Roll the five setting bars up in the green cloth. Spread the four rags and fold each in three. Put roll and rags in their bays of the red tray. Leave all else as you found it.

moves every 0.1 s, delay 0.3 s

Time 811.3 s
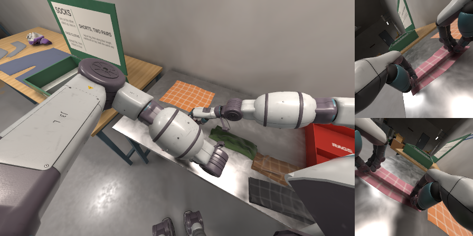C554 R525661354476597510411474538000t521554651i530569654m506567653e654564296 L503661314480597516575526439000t521447651i529430654m506433653e444563323 E486554

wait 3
L500500499
R501502500 L502501498
R503503499 L504501497
L505502497e507500501
R503502500 L505501497e507499501
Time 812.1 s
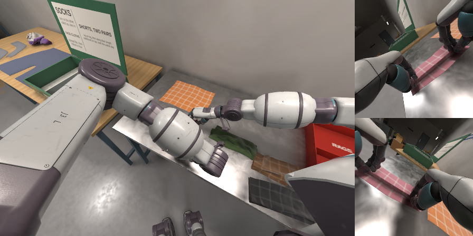C554 R526661354476597510411474538000t521554651i530569654m506567653e654565296 L503661314480597516575526439000t521447651i529430654m506433653e444564323 E486554

R503501500t503518493i499485494m500495498 L503501497t503482493i500516494m500504498e505499500
Rt501503499i500494498m500499500 L501500498t501497499i501506498m500499500
R501500500t500491501i500503500m500506501 L501499499t500509502i501498500m500494502
R501500500t500492502i500501500m500504501 Lm500496502
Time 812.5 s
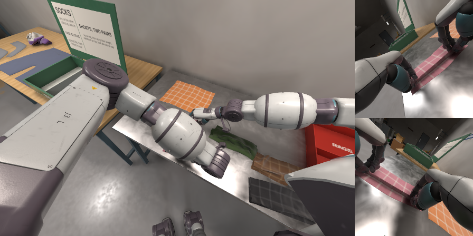C554 R526661354476597510411474538000t521554651i530569654m506567653e654564295 L505662313480597516575526439000t521447651i529430654m506433653e446564323 E486554

R502499500t500488502i500505500m500507501 L501499499t499512502i500494500m500493501
Rt500494502i500503501m500503501 Lt500505501i500497500m500498500
R501500499t500494500i500506500m500505500 L501500499t500505501i500495501m500496500
R501500499t500499500i500501500m500501500 L501500500t500501500i500499500m500499500
